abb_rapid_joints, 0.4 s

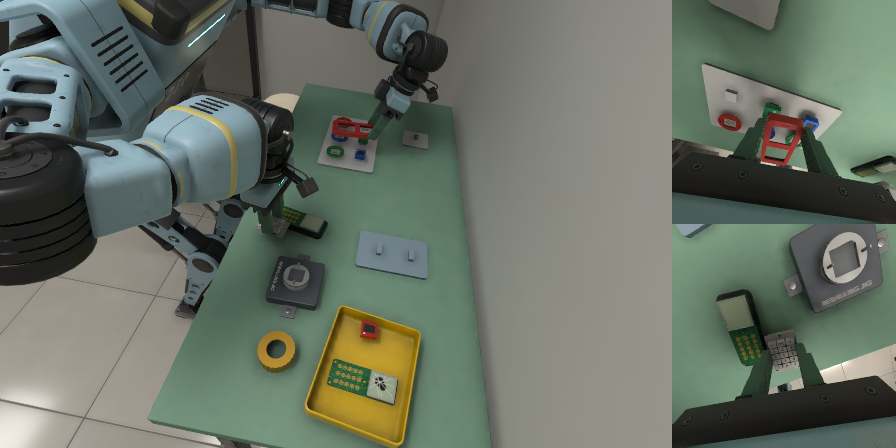R joints -41 119 63 137 85 -76 85, 371 -253 806, 1 0 -100, -19 -98 0, 33. L joints 117 18 -86 72 -77 101 -117, 530 87 831, -37 -3 -93, 11 -99 -1, 50. Torso joints 320. Base. Camera 527 -682 1313, -5 66 -75, 98 17 9
T_ROB_R: MoveAbsJ [-41.3,119.0,63.4,136.7,85.3,-75.9,85.4], vmax, fine, tool0;
T_ROB_R: g_MoveTo 33.2;
T_ROB_L: MoveAbsJ [117.1,17.9,-85.7,72.3,-77.0,101.5,-117.2], vmax, fine, tool0;
T_ROB_L: g_MoveTo 49.5;
Set_torso [320.4];
Set_base [0.0,0.0,0.0];

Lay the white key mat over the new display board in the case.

T_ROB_R: MoveAbsJ [-44.0,129.7,66.2,131.9,86.6,-74.3,91.6], vmax, fine, tool0;
T_ROB_R: g_MoveTo 30.6;
T_ROB_L: MoveAbsJ [116.9,17.9,-85.7,72.3,-77.0,101.4,-117.2], vmax, fine, tool0;
T_ROB_L: g_MoveTo 44.1;
Set_torso [321.6];
Set_base [0.1,0.0,0.0];
